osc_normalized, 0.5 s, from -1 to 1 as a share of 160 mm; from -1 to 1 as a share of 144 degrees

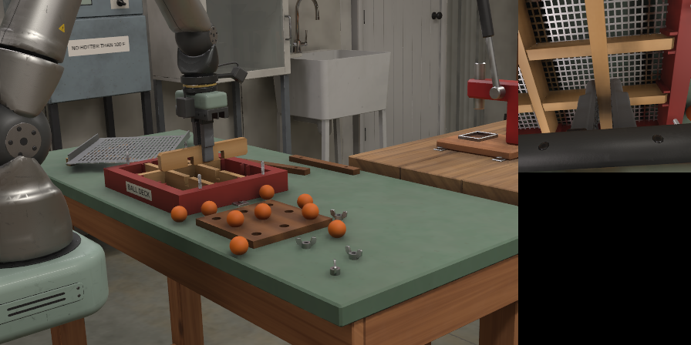R 457 156 77, 1 0 -100, 0 -100 0, 11. Base. Camera -275 -988 369, 58 78 -24, 79 -61 -5

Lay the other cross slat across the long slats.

[-0.013, 0.013, -0.075, 0.001, 0.001, -0.002, 0.99, 0.000, 0.000, 0.000]
